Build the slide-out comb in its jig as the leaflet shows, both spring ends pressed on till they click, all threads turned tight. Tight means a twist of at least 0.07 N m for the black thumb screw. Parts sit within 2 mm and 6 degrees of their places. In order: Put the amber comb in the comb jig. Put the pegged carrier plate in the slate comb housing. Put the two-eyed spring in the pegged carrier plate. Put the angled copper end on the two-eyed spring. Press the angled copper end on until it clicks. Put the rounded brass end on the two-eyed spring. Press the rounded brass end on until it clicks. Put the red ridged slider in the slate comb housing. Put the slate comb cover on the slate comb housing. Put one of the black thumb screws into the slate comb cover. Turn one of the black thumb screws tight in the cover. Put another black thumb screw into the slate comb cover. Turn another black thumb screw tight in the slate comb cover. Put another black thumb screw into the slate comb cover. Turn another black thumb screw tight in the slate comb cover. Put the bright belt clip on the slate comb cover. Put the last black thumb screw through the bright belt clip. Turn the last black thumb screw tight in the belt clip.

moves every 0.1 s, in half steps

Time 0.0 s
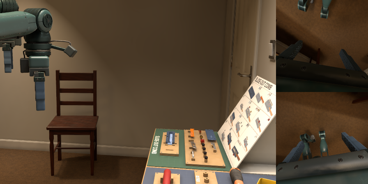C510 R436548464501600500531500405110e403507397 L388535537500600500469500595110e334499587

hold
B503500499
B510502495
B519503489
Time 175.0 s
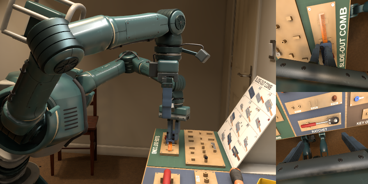C510 R519548451500600500492500400110e463507402 L538601555501600499412501548015e492532614

hold
hold
L500498500500550500485e500500500
L500498500500600500500
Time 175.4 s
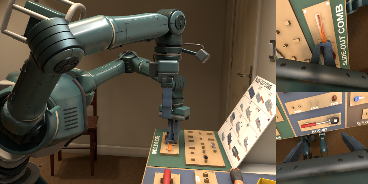C510 R519548451500600500492500400110e463507402 L538601555501600499426501567010e492532614

L500500500500622500500
L500502500502624500500e501510504
L500502500502624500500
L500500502500622500500
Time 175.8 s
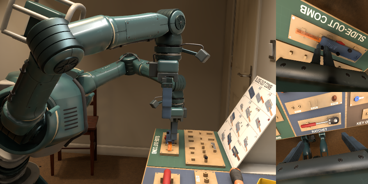C510 R519548451500600500492500400110e463507402 L538601554500600500505500600009e492535615

L500500502500622500500e499510506
L500500502500624500500
L500502502502624500500
L500502502502624500500e501508502
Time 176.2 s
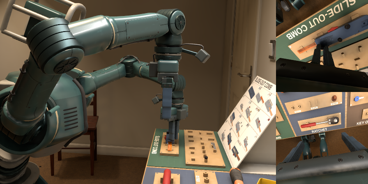C510 R519548450500600500492500400110e463507402 L538601554500600500581500559009e492537615

L500500502500624500500
L499500504500624500500
L501500504500624500500e500506502
L501500504502624499500
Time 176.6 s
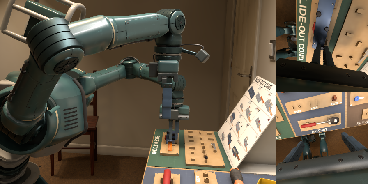C510 R519548450500600500492500400110e463507402 L538601554500600499597500474009e493539616

L501500504502624499500
L501500504502624499500e499508504
L501500502500624500500
L500500500500624500500e500504502
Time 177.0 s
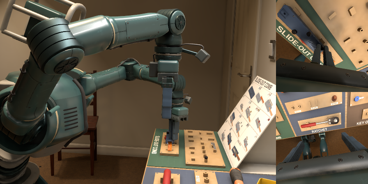C510 R519548451500600500492500400110e463507402 L538601554500600499551499414010e493541616

L500500500500624500500
L500500502500624500500
L500500502500626500500e500506502
L500502502502618499500
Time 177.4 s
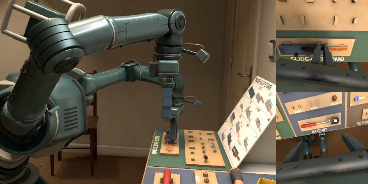C510 R519548450500600500492500400110e463507402 L538601554500600499456499410009e493542617

L500502502502576499500
L501500502500530500500
hold
hold
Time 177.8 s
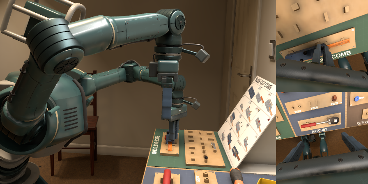C510 R519548450500600500492500400110e463507402 L538601554500600499437499422009e493543617

L500500502500500500510
L500500502500500500509
hold
hold
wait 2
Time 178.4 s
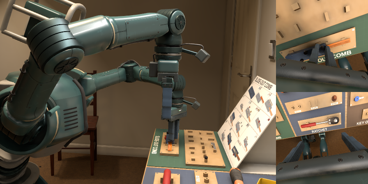C510 R519548451500600500492500400110e463507402 L537601554500600499437500422018e493543617

hold
L509484498500488498500
L519470497499470498500
L539472493497438495500e510482484
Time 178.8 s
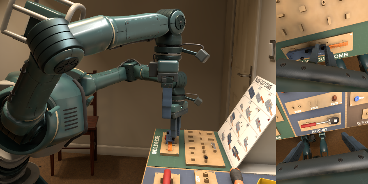C510 R519548451500600500492500400110e463507402 L539598554501600499445500417018e493542616

L556486489498408493500e519480472
L565494485498392491500
L568498484500388490500
L569500486502388490500
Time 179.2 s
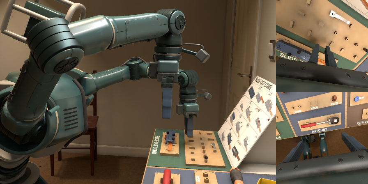C510 R519548451500600500492500400110e463507402 L554596551508600502523500403018e499539609

L569500486504390491500e536486439
L569500486507390489500e536486429
L569500486507388489500e536490420
L567506488508388494500
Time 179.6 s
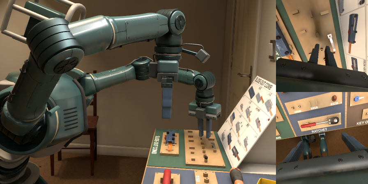C510 R519548451500600500492500400110e463507402 L568596548508599512586500450018e506537594

L560512490509394496500
L539524493507422496500
L519528497505452497500
L506518501502478499500
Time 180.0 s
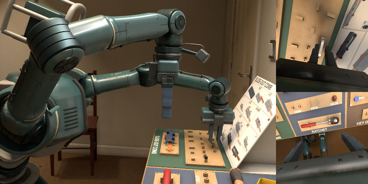C510 R519548451500600500492500400110e463507402 L575601546501598519600500497018e512541579

hold
L500500500
hold
L500502500500500500497
L500506502500502500500
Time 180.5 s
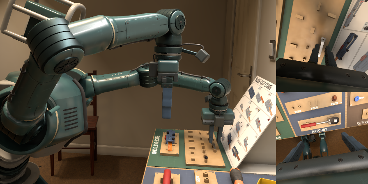C510 R519548451500600500492500400110e463507402 L575601546501598519600500498015e512542578

L499512504
L499514504
L500512502
L500508502
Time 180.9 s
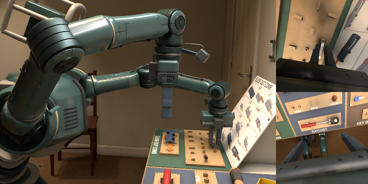C510 R519548451500600500492500400110e463507402 L575603547501598519600500497015e512543579

hold
hold
hold
L500500500500500500485
hold
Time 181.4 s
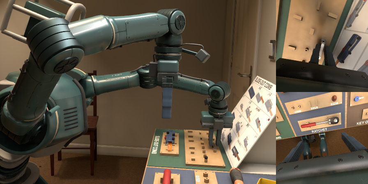C510 R519548451500600500492500400110e463507402 L575604547501598519600500497011e512543579

hold
hold
hold
hold
L498482501498500500500
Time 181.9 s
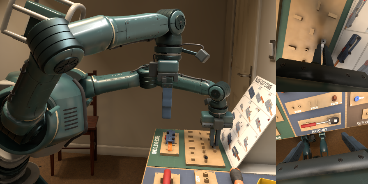C510 R519548451500600500492500400110e463507402 L575604547501598519600500497003e512543579

L492466506498502500500e493474513
L472462528494504501500
L465472535492504500500
L478486523
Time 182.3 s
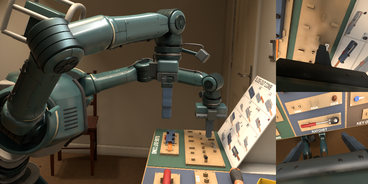C510 R519548451500600500492500400110e463507402 L570597552502599515600499495000e509538588

hold
hold
L513506497502500499520
L526512496502498499500
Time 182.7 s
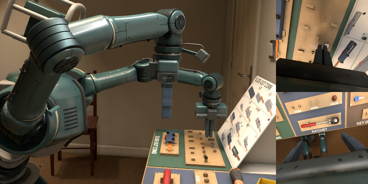C510 R519548451500600500492500400110e463507402 L572597552502599516600498495008e509538589

L528522497502498499500
L521524499502498499500
L510518500
hold
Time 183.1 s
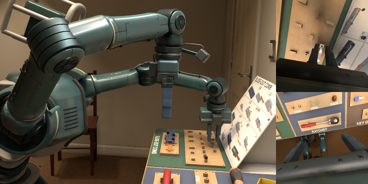C510 R519548451500600500492500400110e463507402 L575601551503599517600498497020e511541584

hold
hold
L500506502501500502500
L501512502
L501514502501498502500
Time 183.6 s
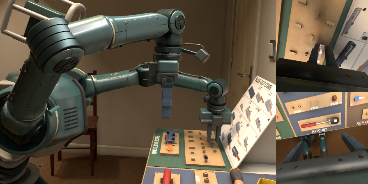C510 R519548451500600500492500400110e463507402 L575603552502598518600499497020e511542583

L500512502
hold
L500504500
hold
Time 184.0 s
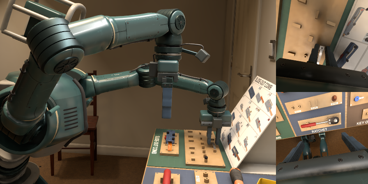C510 R519548451500600500492500400110e463507402 L575604552501598518600499498020e511543583

hold
hold
hold
L500500500500500500480
hold
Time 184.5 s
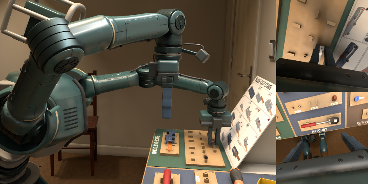C510 R519548451500600500492500400110e463507402 L575604552501598518600499497014e511543583

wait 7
L502500500
hold
hold
hold
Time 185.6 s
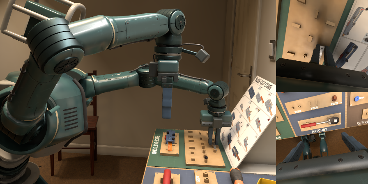C510 R519548451500600500492500400110e463507402 L576604552501598518600499497013e511543583

L498484501
L492466506498502501500
L470462528494504501500
L448472551490506500500e463474590
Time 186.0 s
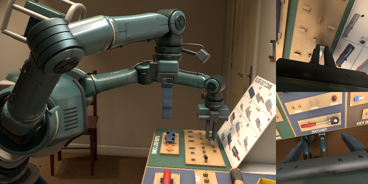C510 R519548450500600500492500400110e463507402 L572599556501599516600499495013e510541588

L434486568487506501500e446480610
L426496572487506503500
L426502574489506503500
L426500574487508503500
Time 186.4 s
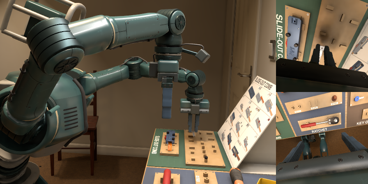C510 R519548451500600500492500400110e463507402 L559597569501600508600499491013e497539610

L429502571489508501500
L437504563489506501500
L458512543
L478516523
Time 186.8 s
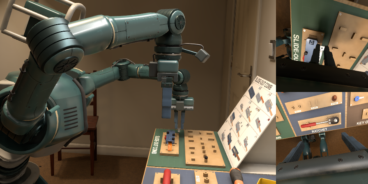C510 R519548451500600500492500400110e463507402 L546599583501600501599499487013e484543625

L492512508500500502500
L498504501
hold
hold
L485500501
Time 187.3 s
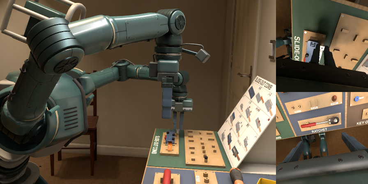C510 R519548451500600500492500400110e463507402 L546600583500600500599500487013e483543626

L470502503e480500514
L466506504e475500517
L472508503
L483506502
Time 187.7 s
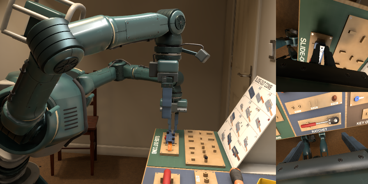C510 R519548451500600500492500400110e463507402 L540601584501600500599499487013e478544629

hold
hold
hold
L500502500
L500506500
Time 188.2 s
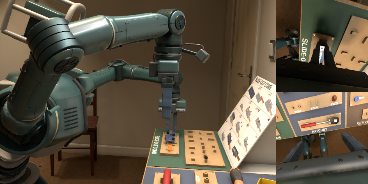C510 R519548451500600500492500400110e463507402 L539601584500600500599500487013e478544630

hold
hold
L500500500
hold
hold
L500502500
hold
hold
L500500500
hold
hold
L500502502
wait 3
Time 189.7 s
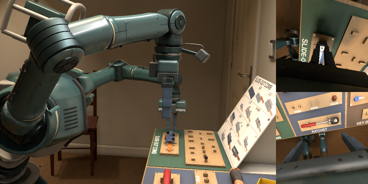C510 R519548451500600500492500400110e463507402 L539601584500600500599500487013e478544630

L500502500500500500510
L500502500500500500506
hold
L500502500
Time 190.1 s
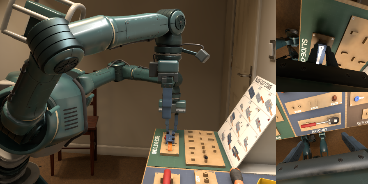C510 R519548451500600500492500400110e463507402 L539601584501600500599499487023e478544630

hold
hold
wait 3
L500500500
L499498496
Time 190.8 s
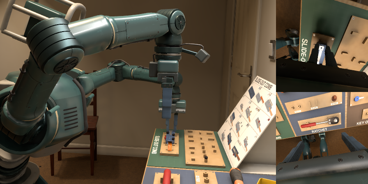C510 R519548451500600500492500400110e463507402 L539601584500600500599500487019e478544630

L497496487
L497496479
L497498479
L498500483
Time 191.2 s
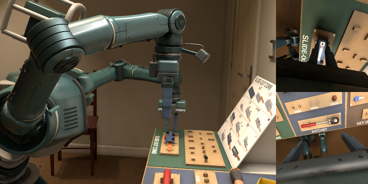C510 R519548451500600500492500400110e463507402 L538601581500600500599500487019e479544629

L499502487
hold
L500500498
hold
hold
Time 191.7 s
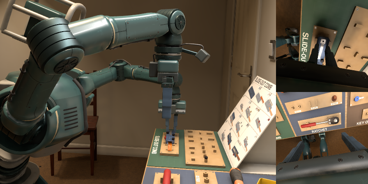C510 R519548451500600500492500400110e463507402 L538601579500600500599500487019e480544628

L500500500500500500481
hold
hold
hold
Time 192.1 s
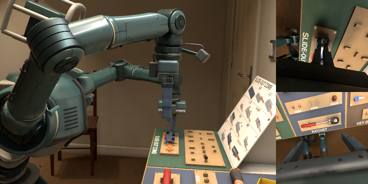C510 R519548451500600500492500400110e463507402 L538601579500600500599500487007e480544628

hold
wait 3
L500500500498500500500
L500502500
L500502502498500501500
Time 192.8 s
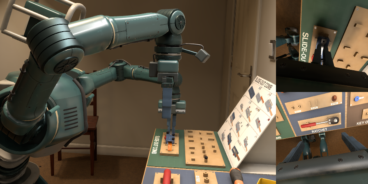C510 R519548451500600500492500400110e463507402 L538601579501600499599499487007e479544628

hold
hold
L500504500
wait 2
L500502500
hold
L498502501
hold
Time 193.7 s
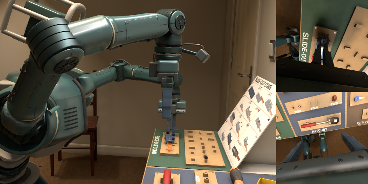C510 R519548451500600500492500400110e463507402 L538601579500600499599500487007e479544628

hold
L500502500
hold
hold
L500502500500500500510
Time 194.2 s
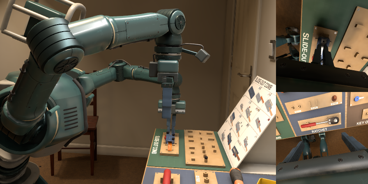C510 R519548451500600500492500400110e463507402 L538601579500600499599500487007e479544629

L500502500500500500507
hold
hold
hold
hold
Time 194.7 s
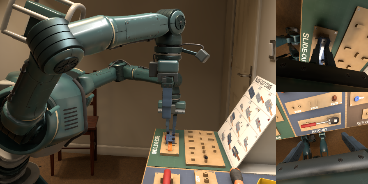C510 R519548451500600500492500400110e463507402 L538601579500600499599500487014e479544629

L503480495500498500500
L509462482500490500500
L519462449500462498500e535468467
L529478416500434500500
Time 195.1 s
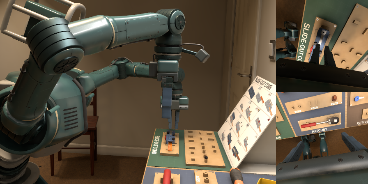C510 R519548451500600500492500400110e463507402 L540595572501600499600500505014e482541626

L536490396502420500500
L538500390500416500500
L538502390500414498500e566476415
L538500390500414498500e560474408
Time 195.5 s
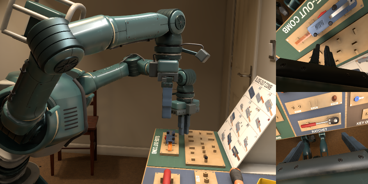C510 R519548451500600500492500400110e463507402 L548595549501600500579500561014e497535610

L538498390500414500500
L538500390498414500500
L537500392498414500500
L537502394500416498500e535496391
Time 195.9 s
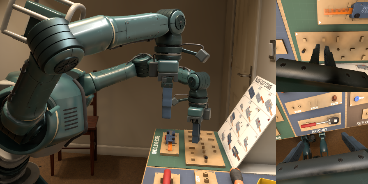C510 R519548451500600500492500400110e463507402 L555595526500600500529500596014e507533589

L535508399500420498500e526500393
L530514413500430498500e520508404
L520522445498454500500e511514441
L509524480498480500500
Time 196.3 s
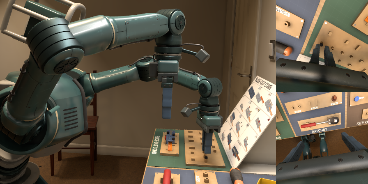C510 R519548450500600500492500400110e463507402 L560598510500600500487500599014e511534569

L502518499
hold
hold
hold
L500506500500500500504
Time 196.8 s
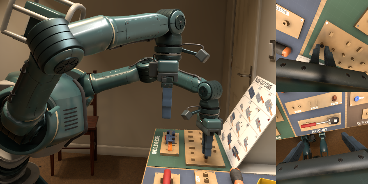C510 R519548451500600500492500400110e463507402 L560600510500600500487500599014e512535569

L500512498
L500514498
L500512500
hold
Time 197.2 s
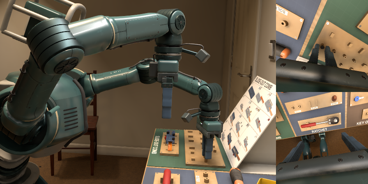C510 R519548451500600500492500400110e463507402 L560602510500600500487500599018e512537569

L500504500
L500502500
hold
hold
hold
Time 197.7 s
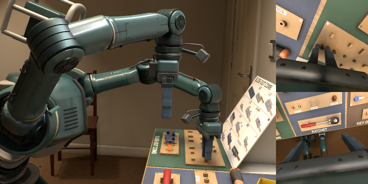C510 R519548451500600500492500400110e463507402 L560603510500600500487500599018e512537569

L500500500500500500482
hold
hold
hold
